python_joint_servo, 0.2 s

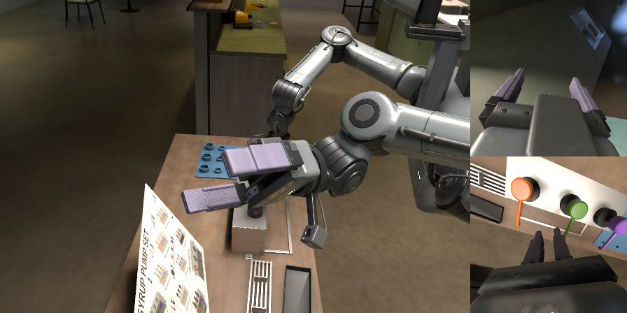R joints 107 29 -115 108 -70 9 -54, 458 -144 1018, 0 0 -100, 65 -76 0, 23. L joints 20 130 -5 130 -65 -62 116, 434 585 1490, 64 74 22, 55 -25 -80, 94. Torso joints 477. Base. Camera 323 923 1748, 21 -82 -53, -96 -27 3
right.servo_j([1.862, 0.514, -2.008, 1.879, -1.222, 0.150, -0.949])
right.gripper.move(0.023)
left.servo_j([0.348, 2.262, -0.085, 2.262, -1.135, -1.090, 2.019])
left.gripper.move(0.094)
torso.move(0.477)
base.move(0.000, 0.000, 0.000)

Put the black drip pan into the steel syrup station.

right.servo_j([1.849, 0.429, -1.976, 1.937, -1.217, 0.131, -0.961])
left.servo_j([0.350, 2.262, -0.087, 2.262, -1.133, -1.089, 2.016])
